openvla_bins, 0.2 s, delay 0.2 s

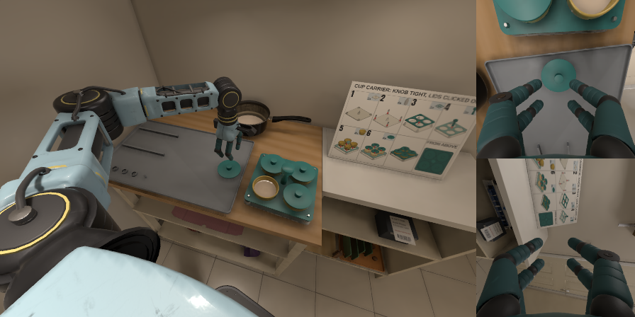R 539 186 340, 44 -53 73, 9 -78 -62, 36, tips 19 -26 131, 19 26 131, -19 26 131, -19 -26 131. L -30 -29 657, 1 66 75, -41 69 -60, 39, tips 19 28 131, 19 -28 131, -19 -28 131, -19 27 131. Base. Head 32 49. Camera 1009, 0 -66 -75

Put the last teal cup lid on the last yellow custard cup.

128 128 128 128 128 128 81 128 128 128 128 128 128 128 128 128 128 128 128 125 129 129 128 124 126 91 128 128 128 128 128 128 128 128 128 128 128 128 128 128 128 128 128
